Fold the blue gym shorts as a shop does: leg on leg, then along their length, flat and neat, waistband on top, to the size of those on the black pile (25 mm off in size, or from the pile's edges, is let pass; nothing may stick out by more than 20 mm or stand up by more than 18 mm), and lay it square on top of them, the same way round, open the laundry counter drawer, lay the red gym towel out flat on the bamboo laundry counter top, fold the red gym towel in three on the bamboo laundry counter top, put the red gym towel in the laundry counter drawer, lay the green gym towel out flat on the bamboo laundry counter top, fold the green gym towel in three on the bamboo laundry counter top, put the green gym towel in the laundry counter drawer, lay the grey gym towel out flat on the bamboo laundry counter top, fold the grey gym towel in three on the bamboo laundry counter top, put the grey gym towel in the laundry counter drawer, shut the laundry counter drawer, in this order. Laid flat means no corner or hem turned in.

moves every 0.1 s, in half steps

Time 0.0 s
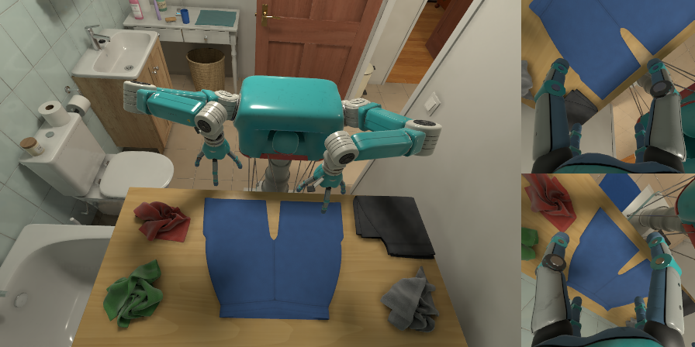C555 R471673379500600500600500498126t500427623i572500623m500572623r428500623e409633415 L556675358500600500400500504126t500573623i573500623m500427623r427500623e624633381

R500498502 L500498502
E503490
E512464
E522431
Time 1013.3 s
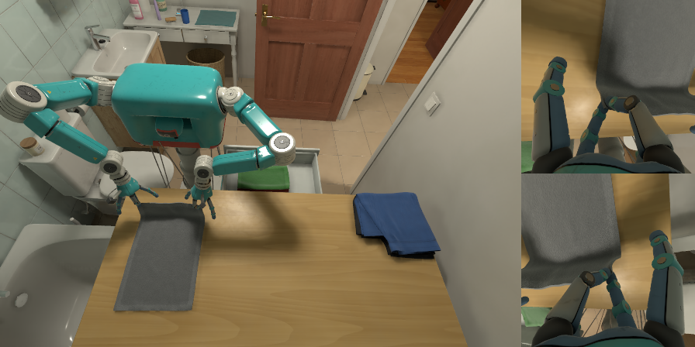C555 R384736374517595473449532580000t500496624i575500622m500503627r424500622e328631401 L446737372482595474444468423000t500504621i575500622m500496624r425500622e526673399

R503530540506494504500 L501532540506506496500
R503530540506494504500 L501530538506506496500
R501528536506494506500 L499528536506506496500
R501528538506494506500 L501528538506506494500e490512494
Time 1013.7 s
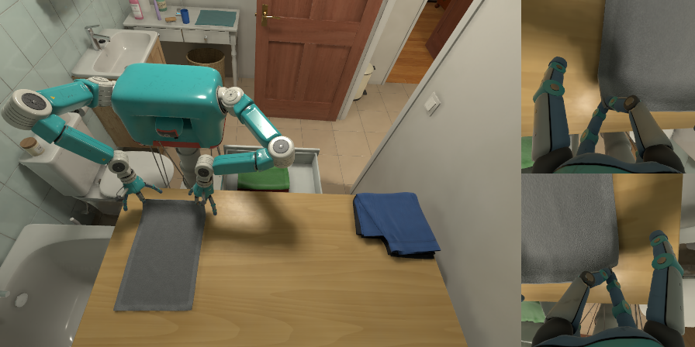C555 R384744383515597479444526579000t500496624i575500622m500503627r424500622e331635398 L446744380484596479440473425000t500504621i575500622m500496624r425500622e526677399

R501526536506494504500 L501526536506506494500
R501524536506492504500 L501522534506508496500
R503522536506492504500 L501522536506508496500
R503518534504494504500 L501520536504506496500
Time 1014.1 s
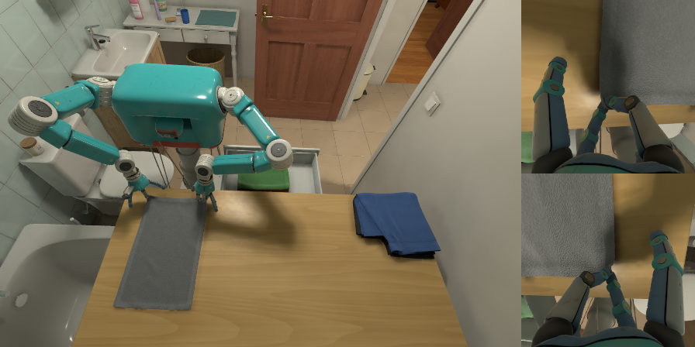C555 R384750390513598484439521577000t500496624i575500622m500503627r424500622e333639395 L447750388487598484435479427000t500504621i575500622m500496624r425500622e524680398

R501516532504494504500 L499518534504506496500
R501516532504494502500 L501516532504506498500
R501514530502494502500 L501514530502506498500
R501506520 L500506518
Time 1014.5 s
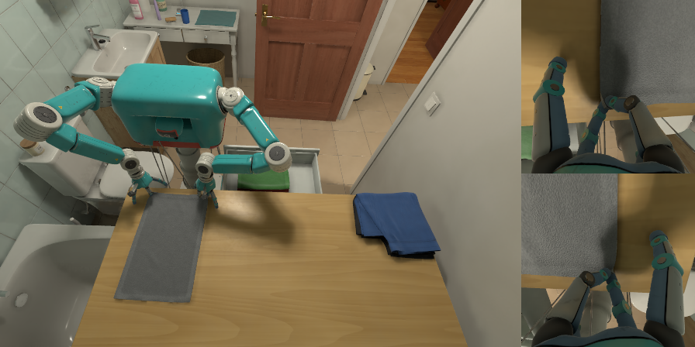C555 R384754397512598487436518575000t500496624i575500622m500503627r424500622e335643393 L447754395488598487431482430000t500504621i575500622m500496624r425500622e524684398

R500500508500498500500 L500500506
hold
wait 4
L500498500
hold
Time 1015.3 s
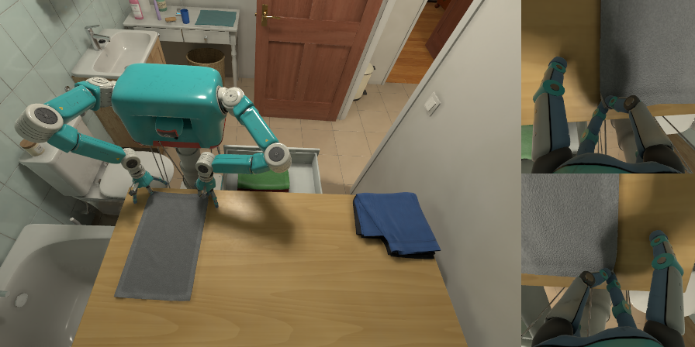C555 R384754398512598487435518574000t500496624i575500622m500503627r424500622e335644393 L447754395488598487431482430000t500504621i575500622m500496624r425500622e524684398

hold
hold
hold
hold
Rt500528477
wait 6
Lt500478482m500536464
Rt500518485i505500498m500466473r496500498 Lt500487489i505500498m500527476r495500498
Rt500496496i512500494m500489489r488500493 Lt500508498i512500494m500500493r487500493
Rt500479500i514500492m500516496r484500490 Lt500523502i516500490m500477499r485500491
Rt500474500i516500489m500532498r488500493 Lt500527503i513500491m500472500
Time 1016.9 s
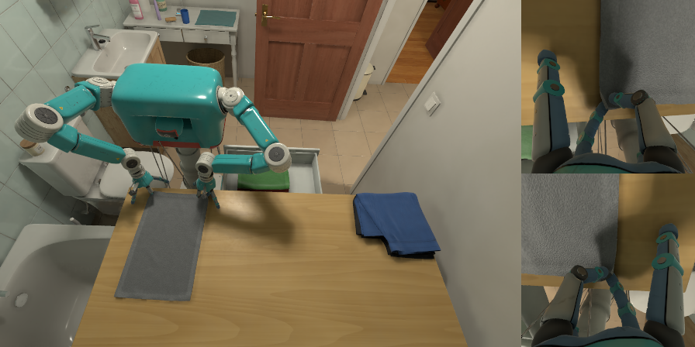C555 R384754398512598487435518574007t500486622i587500616m500506623r413500616e335644393 L447754395488598487431482430015t500516621i588500616m500488621r413500616e524684398

Rt500472501m500534496r490500492 Lt500524503m500472501r490500493
Rt500486500m500522499r493500494 Lt500510501i505500496m500486501r492500494
Rt500497500i503500497m500507499 Lt500502500
Ri503500497m500499501 Lm500500501
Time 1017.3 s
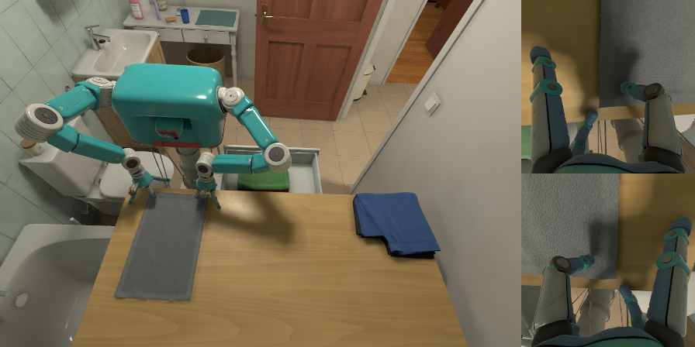C555 R384754398512598487435518574052t500467623i594500611m500533622r408500612e335644393 L447754395488598487431482430050t500532623i591500613m500468623r404500609e524684398

Ri503500497 Li503500497
Ri502500498 Li503500497
Li503500497
hold
Ri502500498
Ri502500498
Ri504500496
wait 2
R500488502502498502500 L500488502504502498500
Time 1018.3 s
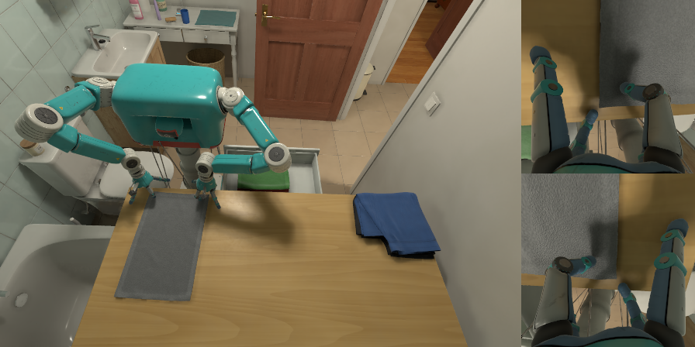C555 R384754398512598487435518574049t500469623i592500612m500531623r408500612e335644393 L447754395488598487431482430049t500531623i591500613m500469623r404500609e524684398

R500476502504498506500 L500476502506502496500
R502470502506498508500 L500468504508502494500
R502468502508496508500 L500466504508504492500
R498470500508496506500 L498468502508504494500e488470490
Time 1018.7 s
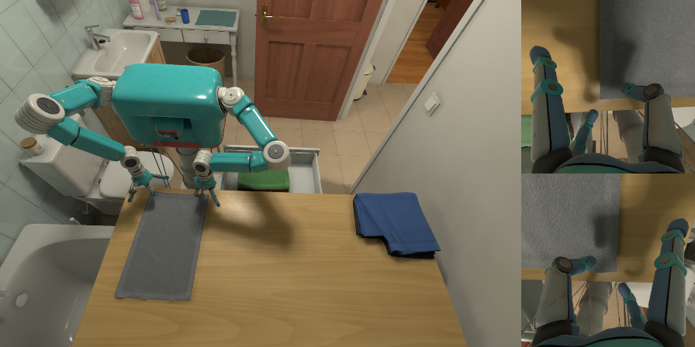C555 R385749398507599492433511573049t500469623i592500612m500531623r408500612e340636396 L447749396492599492429489431049t500531623i591500613m500469623r404500609e522679396

R498474502506498506500e512472514 L498472502506502494500
R500484502e512482510 L500482504504502496500
Re506494504
hold
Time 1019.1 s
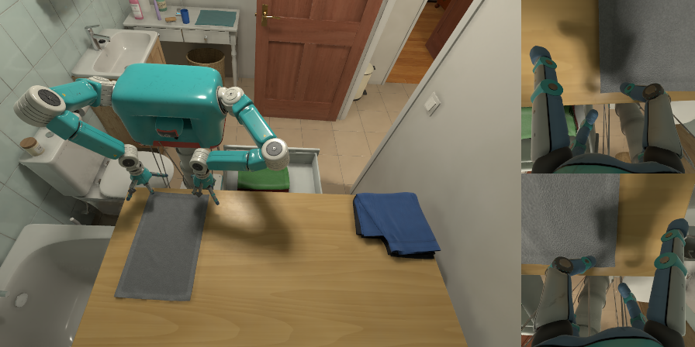C555 R384745398505600494432507573049t500469623i592500612m500531623r408500612e341632399 L447745396495600496427493432049t500531623i591500613m500469623r404500609e520676395

hold
hold
hold
hold
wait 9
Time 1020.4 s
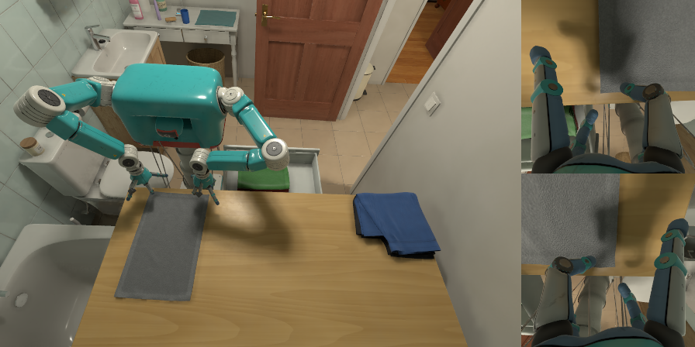C555 R384745398505600494432507573049t500469623i592500612m500531623r408500612e341632399 L447745396495600496427493432049t500531623i591500613m500469623r404500609e520676395

R500508502500498500500 L500508500
R500520502 L500520500
R500526500 L500526498500498500500
R500528500 L500528498
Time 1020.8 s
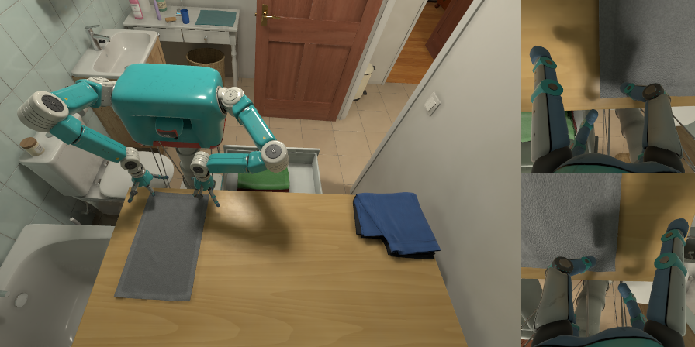C555 R384750398505600495431507572049t500469623i592500612m500531623r408500612e343635397 L447750396495600496428493431049t500531623i591500613m500469623r404500609e520679395

R500526500 L500528500
R500522500 L500524502
R500512502 L500512500
hold
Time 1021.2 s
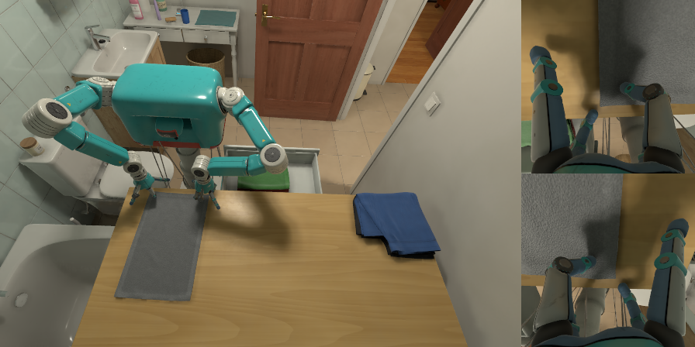C555 R384755398505600495431507572049t500469623i592500612m500531623r408500612e344639395 L447755396495600496428493431049t500531623i591500613m500469623r404500609e520682395

R500498502
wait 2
R500500500 L500500502
R500502500 L500502502
R500502502 L500502502
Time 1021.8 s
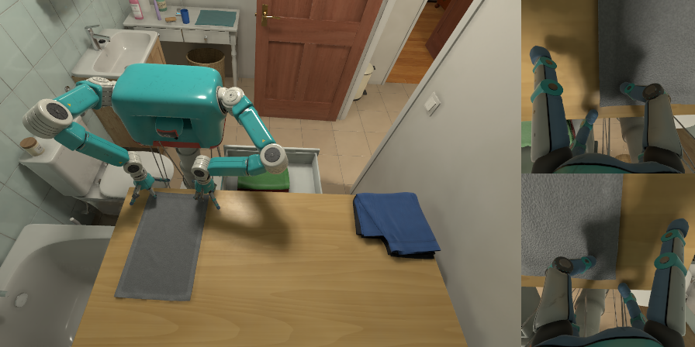C555 R384755398505600495431507572049t500469623i592500612m500531623r408500612e344640394 L447755396495600496428493431049t500531623i591500613m500469623r404500609e520683395

R500502502 L500502500
R500504502 L500504500
R500504500 L500504502
R500504500
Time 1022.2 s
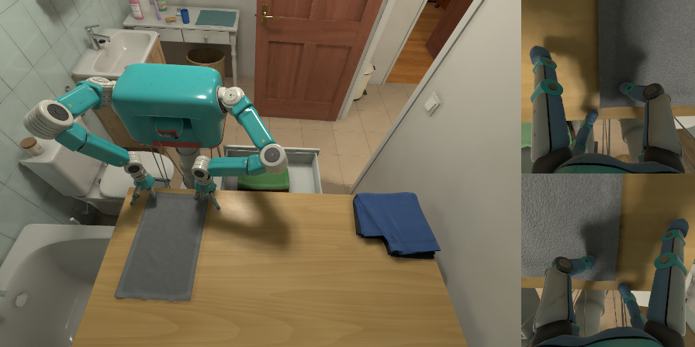C555 R384756398505600495431507572048t500469623i592500612m500530622r408500612e344641394 L447756396495600496428493431048t500531623i591500613m500469623r404500609e520683395

Rm500501501
hold
R502502500500500498500
hold
Rm500502502
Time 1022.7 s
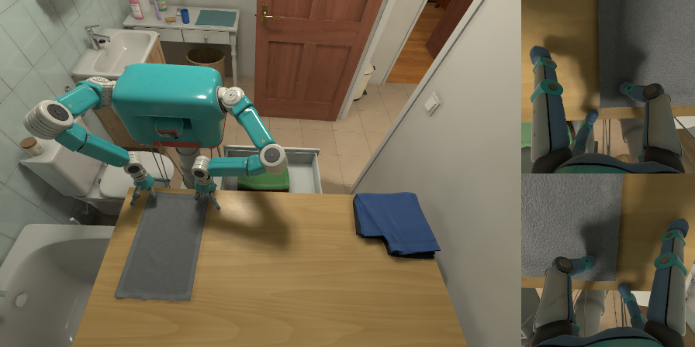C555 R384756398505600495431507572048t500469623i592500612m500530622r408500612e344641394 L447756396495600496428494431048t500531623i591500613m500470623r404500609e520683395

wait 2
Rt500504500m500497501 Lt500495500i505500495m500504500
Rm500496501
Rt500504501
R502502500t500504500 Lt500495500m500504501
Rt500505500m500496500 Lt500495500
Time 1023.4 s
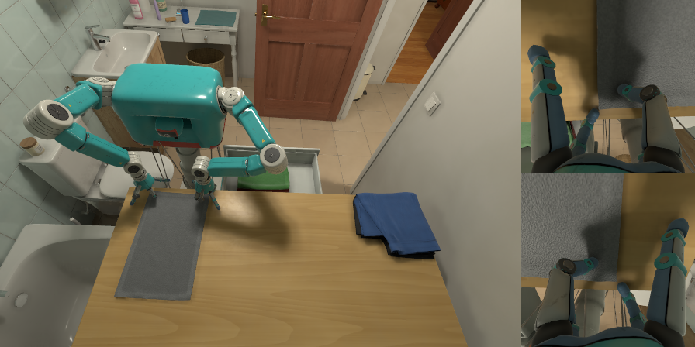C555 R384756398505600495431507572042t500473624i592500612m500528623r408500612e344641394 L447756396495600496428494431041t500527623i592500612m500472623r404500609e520683395

Rt500506500m500496501 Lt500495500m500504501
Rt500505500m500496501 Lt500494500m500505500
R500500498t500506500m500496501 Lt500494500m500505500
Rt500506499m500495500 Lt500494500m500505500
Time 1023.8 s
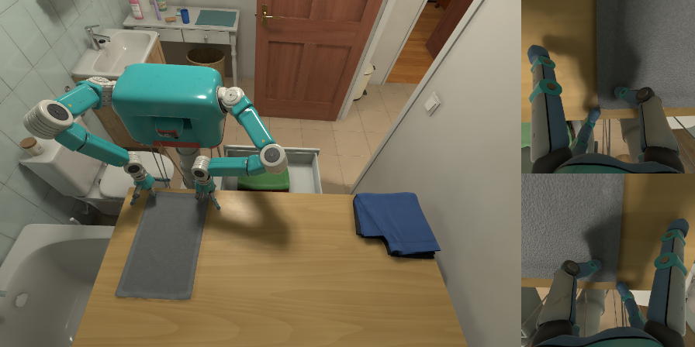C555 R384756398505600495431507572034t500478624i592500612m500525623r408500612e344641394 L447756396495600496428493431032t500521624i592500612m500475623r404500609e520683395

R500502498t500506500m500495500 Lt500494499m500505500
R500502500t500506500m500495500 Lt500493499m500504500
Rt500506499m500495500 Lt500493499m500504500
Rt500502499m500495500 L502504502t500499499m500504500
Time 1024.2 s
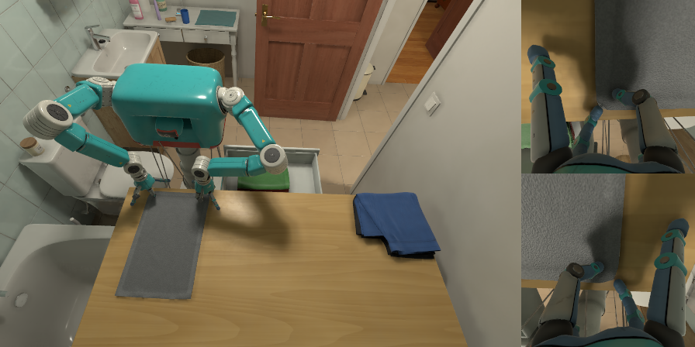C555 R385756398505600495431508572024t500483624i592500612m500520623r408500612e344641394 L446756395494600495428493431023t500517624i592500612m500480623r404500609e520683395

R498504502m500495500 Lm500504500
Rm500495500 Lm500504500
Rm500495500 Lm500504501
Rm500495500 Lm500504500
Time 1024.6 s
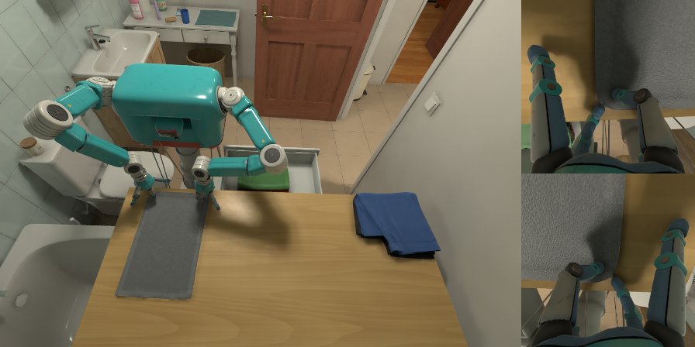C555 R385756398506600495431508572019t500482624i592500612m500515623r408500612e344641394 L447756396495600495428493431020t500518623i592500612m500485623r404500609e520683395

Rm500495500 Lm500504500
Rm500495500 Lt500499500m500504500
R498504502m500495500 Lt500500501m500504500
Rm500495500 Lm500504500
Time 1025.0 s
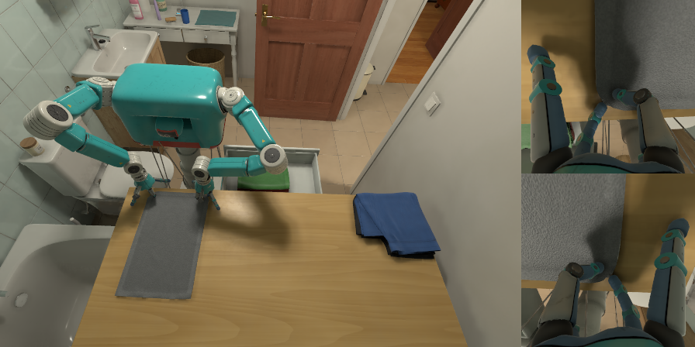C555 R385756398506600494431508572013t500483623i592500612m500509623r408500612e344641394 L447756396494600495428493431015t500518623i592500612m500489623r404500609e520683395

Rm500495500 L502504502m500504500
Rm500495500 Lm500504500
Rm500494502 Lt500501500m500504500
Rm500494502 Lm500505500
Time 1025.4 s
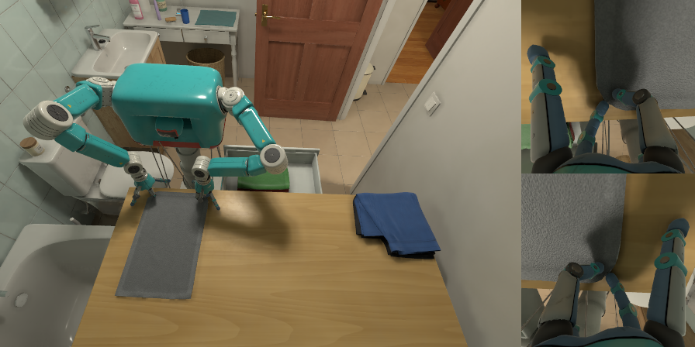C555 R385756398506600494431508572009t500483623i592500612m500505623r408500612e343641394 L446756395494600495428492431012t500517623i592500612m500492623r404500609e520683395

Rm500494501 Lm500505501
Rt500513494i503500498m500486488r498500498 L502502502m500506502
R500504500t500523487i501500500m500473475r500500499 Lm500506502
R498502502t500528481i497500502m500468464r503500502 L500504500t500493497m500510495
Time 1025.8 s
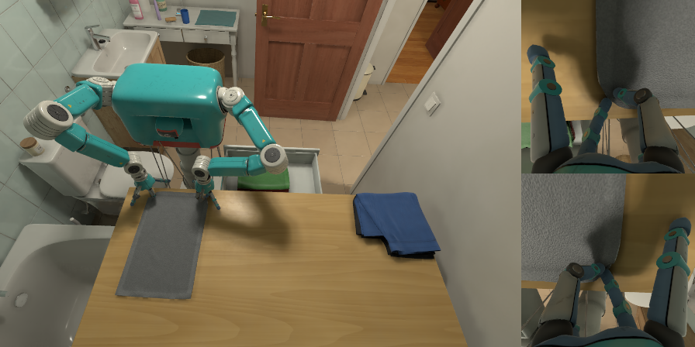C555 R385756398506600494431508572000t500486622i594500611m500492619r409500613e344641394 L447756396495600495428493431007t500519624i592500612m500499625r404500609e520683395

Rt500525483i494500505m500474472r504500503 Lt500482491i501500499m500522481r502500502
R498504502i494500504m500475474r503500502 L500504500t500474484i499500501m500532467r504500504
Ri497500502r502500501 L502500502t500473482i496500503m500531465r507500506
Ri498500501 Li496500503m500530468
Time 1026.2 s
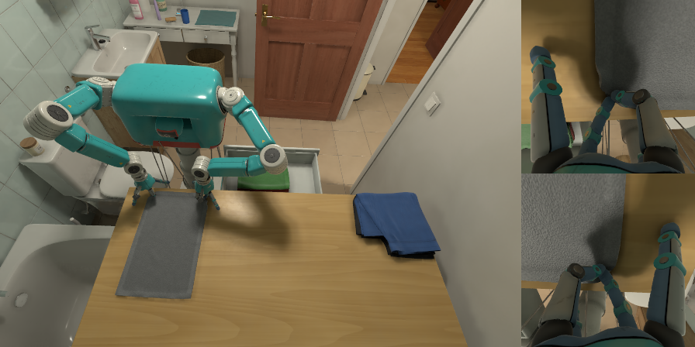C555 R385756398506600494431508572000t500486622i586500616m500491618r416500618e344641394 L447756396495600495428493431000t500515622i590500614m500504621r408500612e520683395

Ri495500503r499500499 L502502502t500475483i496500503r506500504
R498502502 L502504502i495500503r505500503
Ri495500503r497500498
R498504502i496500502 Lr506500503
Li496500502r506500503
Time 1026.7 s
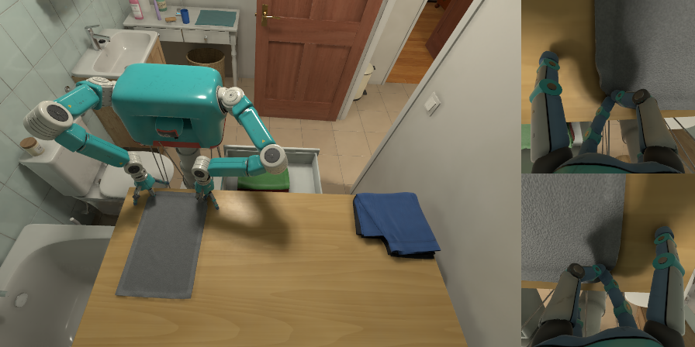C555 R385756398506600494431508572000t500486622i581500620m500491618r419500620e344641394 L446756396494600495428493431000t500515622i584500618m500504621r416500617e520683395

Ri498500501 Li495500503r506500503
Ri497500501 Li495500503r506500503
Li496500502
Lr504500502
Ri498500501
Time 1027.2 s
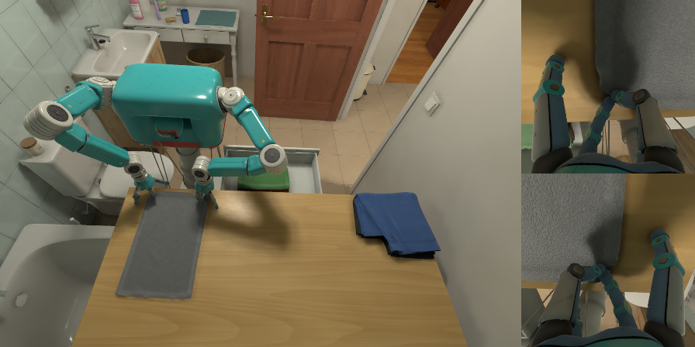C555 R385756398506600494431508572000t500486622i576500621m500491618r418500620e344641394 L446756396494600495428493431000t500515622i578500621m500504621r424500622e520683395

Li498500500
Li498500501
hold
hold
hold
hold
hold
hold
R498502502
hold
R498504502
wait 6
R498496502 L502496502
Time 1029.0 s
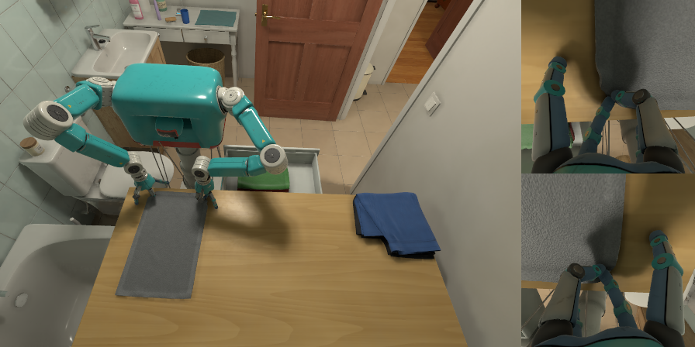C555 R385756398506600494431508572000t500486622i575500622m500491618r418500619e343641394 L447756396494600495428493431000t500515622i576500622m500504621r425500622e520683395

R498488502502502502500 L500488502500498498500
R500480502 L498480502
R502474502500502502500 L496474504500498500500
R502472500500504502500t500502501i521500486m500508507r486500489 L498472502
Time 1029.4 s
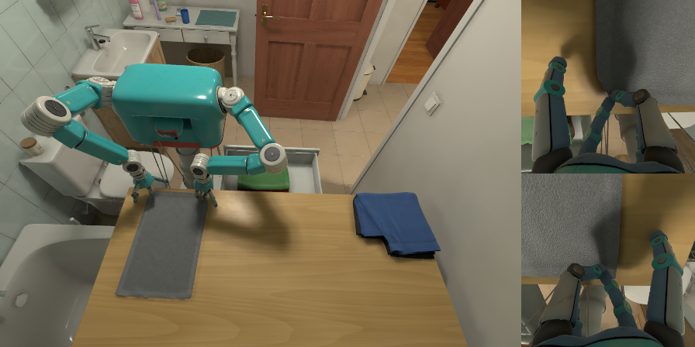C555 R385753398505600495432507573000t500486622i575500622m500491618r417500619e343638395 L446753396495600495429493430000t500515622i576500622m500504621r425500622e519682395

R504474500t500503501m500507506 L498474502500498500500
R502476500500502500500t500505500i518500488 L498476502500496500500
R502482502t500507499 L498482502
R502490502t500508499m500504500
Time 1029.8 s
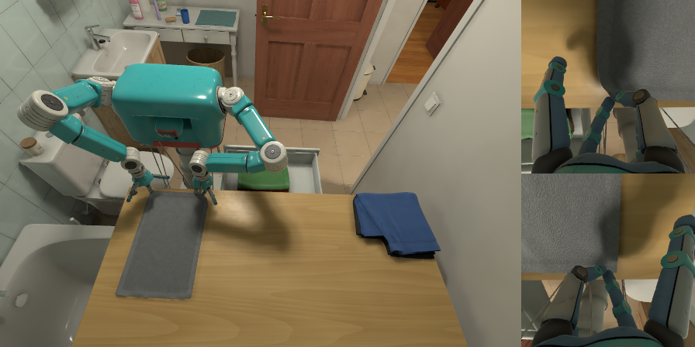C555 R385748398504600495434506575000t500488624i596500608m500499625r406500611e343634397 L446748396495600495430493429000t500515622i576500622m500504621r425500622e519679395

Rt500508499m500504499
Rt500508498
Rt500505497m500498496
R500500502t500498498m500501498 L500504502500502500500
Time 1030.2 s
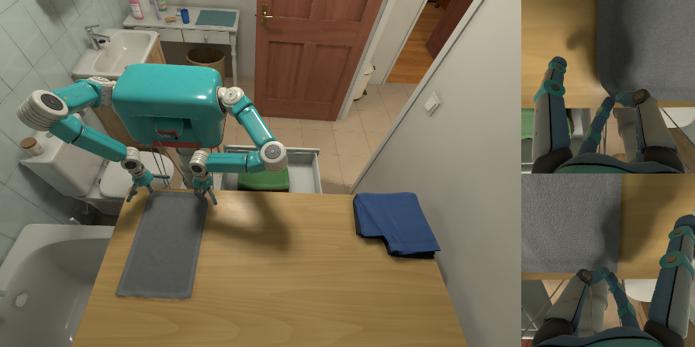C555 R385748398504600495434506575000t500493624i596500608m500503624r406500610e342634397 L446748396495600495430493429000t500515622i576500622m500504621r425500622e519679394

R502504502500498500500t500485500m500516500 L502512500
R504508502502496502500t500475500m500530500 L502516500502504498500
R504508502502496502500t500474500m500532500 L502516500502506498500
R502504502500496500500m500523500 L502512500
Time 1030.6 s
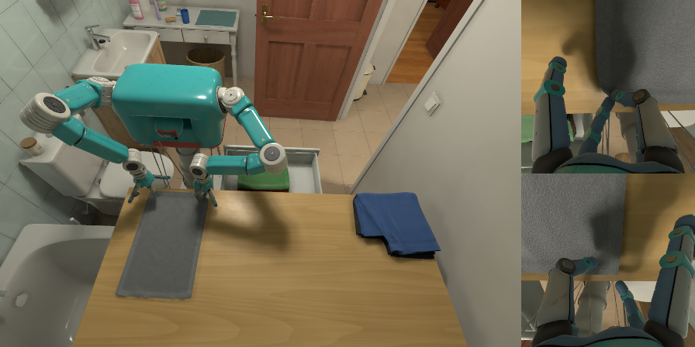C555 R386750398503600496432505573047t500468624i596500608m500529623r406500610e344636396 L446752396496600496428495431000t500515622i576500622m500504621r425500622e519681394

L500504502
R498498504500500500500
R500498502
hold
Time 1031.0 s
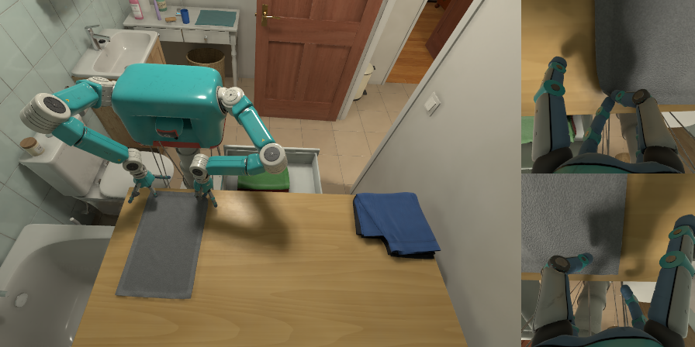C555 R386750398504600496431505573060t500463623i596500608m500536623r405500610e344636396 L446752396496600496428495431000t500515622i576500622m500504621r425500622e519681395

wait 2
Lt500476484i500500499m500528470r499500500
Lt500489492i507500496m500511487r493500497
Lt500509500i516500491m500483500r486500492
Lt500521501i516500491m500461502r486500491
Lt500525502i511500493m500458502r489500493
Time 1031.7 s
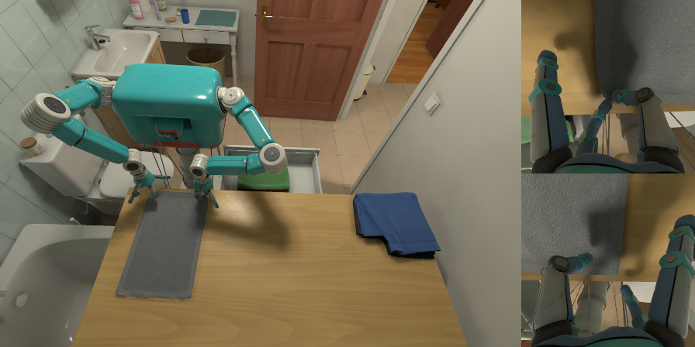C555 R386750398504600496431505573060t500463623i596500608m500537623r405500610e344636396 L446752396496600496428495431016t500522622i588500615m500492621r414500616e519681395

Lt500516501i507500495m500469502r490500492
Lm500486500
Lt500500501i503500497m500496500
Li503500497r497500497
Lt500499500
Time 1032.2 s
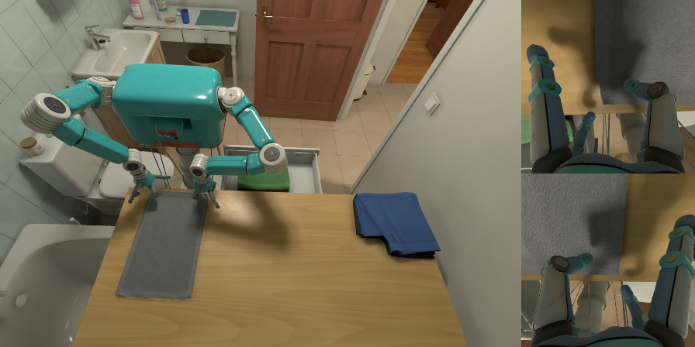C555 R386750398504600496431505573060t500463623i596500608m500537623r405500610e344636396 L446752396496600496428495431060t500537623i592500612m500463623r408500612e519681395

Lr497500497
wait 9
R498508502 L496502500
R498516502 L490506498
R500520502 L488510496
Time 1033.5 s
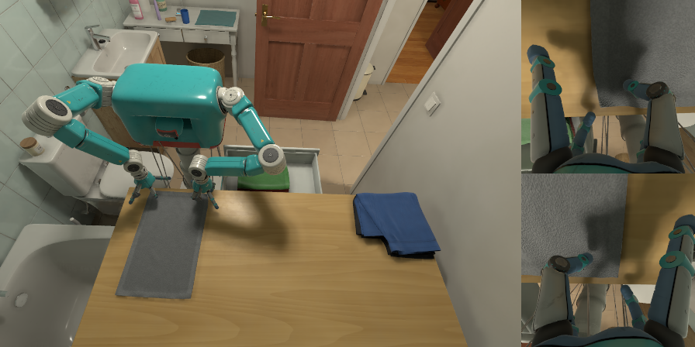C555 R386753398503600496431505573060t500463623i596500608m500537623r405500610e344638395 L445754395496600496428495431060t500537623i592500612m500463623r408500612e518682394

R500518502 L490508496
R500510502 L494504500
hold
hold
hold
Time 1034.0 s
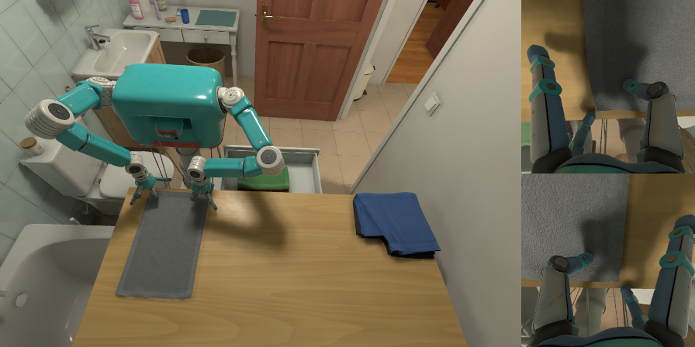C555 R386755398504600496431505573060t500463623i596500608m500537623r405500610e345640394 L444755395496600496428495431060t500537623i592500612m500463623r408500612e516684393

R500498500 L500498502
R500502500 L500502500
R500504502 L500504500
R500504502 L500504502
R500504502 L500504502
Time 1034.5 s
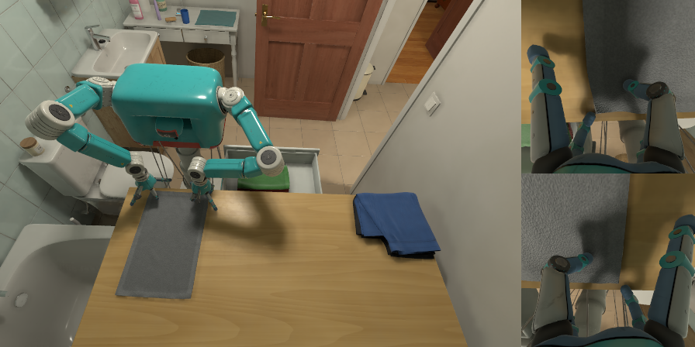C555 R386756398503600496431505572060t500463623i596500608m500537623r405500610e345641394 L444756395496600496428495431060t500537623i592500612m500463623r408500612e516684393

L500504502m500500501
hold
R502504500 L498504500500500500500
hold
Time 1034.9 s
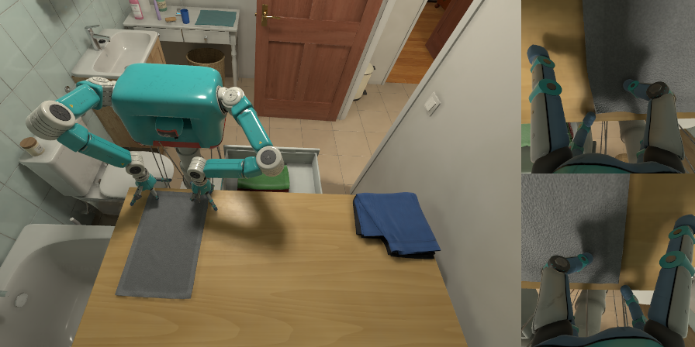C555 R386756398503600496431505572060t500463623i596500608m500536622r405500610e345641394 L444756395497600497427495431060t500537623i592500612m500463622r408500612e516684393

Rm500501501
R500502500 L500502502m500500502
Lt500500501
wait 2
Rm500501502
hold
Lm500499501
Rt500505500m500496501 Lt500494499i504500496m500505500r496500496
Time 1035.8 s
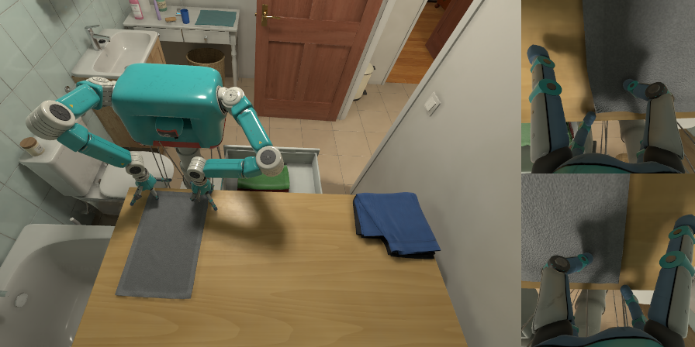C555 R386756398503600497431505572060t500463623i596500608m500536623r405500610e345641394 L444756395497600497427495432059t500537624i592500612m500464623r408500612e516684393

Rm500495500
Rt500505500 Lt500494500
R502502500t500505500m500495500 Lt500495500m500505500
Rt500505500 Lt500495500m500505500
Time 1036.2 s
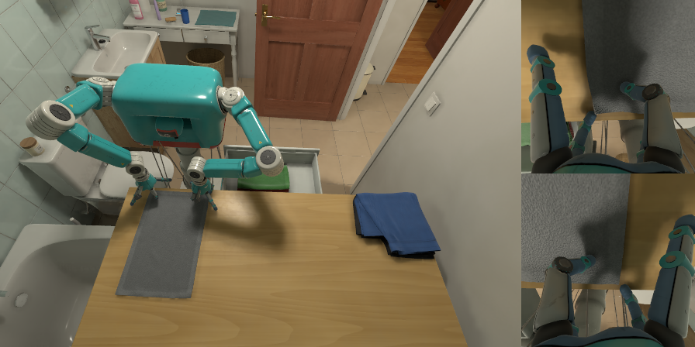C555 R386756398503600497431505572053t500468623i596500608m500534623r405500610e345641394 L444756395497600497427495432052t500531624i592500612m500465623r408500612e516684393

Rt500505500m500495500 Lt500494500m500501500
Rt500506499 Lt500494500
Rt500506499m500495500 Lt500494499
Rt500506499 Lt500493499
Rt500505500 Lt500493499m500500501
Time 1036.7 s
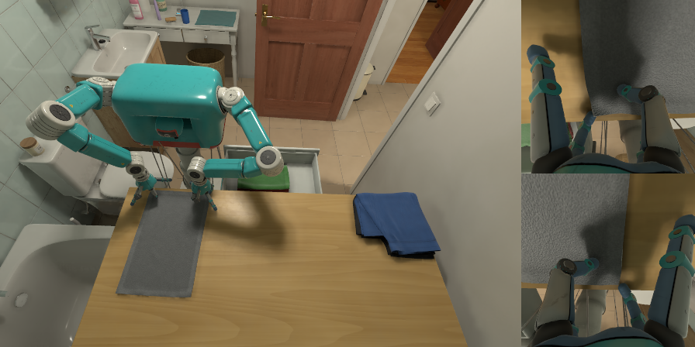C555 R386756398503600496431505572044t500474623i596500608m500531623r405500610e345641394 L443756395496600496427495432047t500525624i592500612m500465623r408500612e516684393

Rt500505500m500496500 Lt500493499m500500501
R498504500t500505500m500496500 Lt500494499
Rt500506499m500496500 Lt500494500
Rt500501499m500496500 Lt500495500
